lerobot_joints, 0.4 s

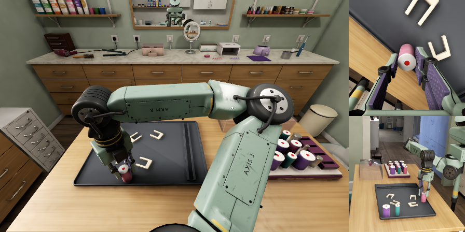R joints 41 110 -67 135 -60 91 53, 475 167 64, 0 0 -100, 72 -69 0, 30. Torso joints 592. Base. Camera 242 1 473, 78 1 -63, 1 -100 0
{"j1.pos": 40.5, "j2.pos": 110.0, "j3.pos": -67.2, "j4.pos": 135.1, "j5.pos": -59.9, "j6.pos": 91.0, "j7.pos": 52.7, "grip.pos": 25, "t1.pos": 592.4, "forward.pos": 0.0, "left.pos": 0.0, "turn_left.pos": 0.0}

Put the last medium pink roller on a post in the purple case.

{"j1.pos": 40.8, "j2.pos": 111.2, "j3.pos": -64.1, "j4.pos": 133.2, "j5.pos": -57.1, "j6.pos": 92.9, "j7.pos": 52.0, "grip.pos": 17, "t1.pos": 592.4, "forward.pos": -0.1, "left.pos": 0.1, "turn_left.pos": 0.0}
